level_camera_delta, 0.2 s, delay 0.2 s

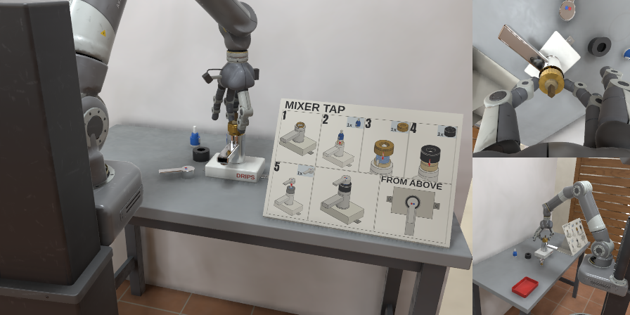R 6 366 1171, 0 100 0, -40 0 92, 41, tips 0 -33 175, 30 99 175, 0 31 177, -30 99 175. Camera 528, 0 38 93, 100 -1 0

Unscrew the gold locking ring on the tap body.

R498497500500400500485t500537485i500498501m500445470r500498501
